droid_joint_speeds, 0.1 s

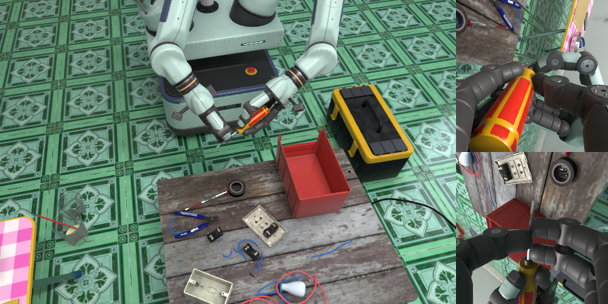R joints -52 58 -67 116 86 62 75, 654 -70 202, 47 46 -75, -83 -6 -55, 0, tips 0 -11 159, 15 8 161, -15 8 160. L joints -10 42 -11 108 68 50 35, 640 -21 233, 26 -82 -51, 31 -43 85, 5, tips 0 10 172, 15 -19 177, -15 -16 181. Torso joints 17. Camera 1300 -205 999, -60 13 -79, 22 98 -1

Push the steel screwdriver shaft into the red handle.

[0.06, 0.00, 0.01, -0.01, -0.01, 0.02, -0.05, 1.00, 0.000, 0.000, 0.000, 0.000, 0.000, 0.000, 0.000, 0.000, 0.000, 0.00, 0.00, 0.00, 0.00, 0.00, 0.00, 0.00, 1.00, 0.000, 0.000, 0.000, 0.000, 0.000, 0.000, 0.000, 0.000, 0.000, 0.000]
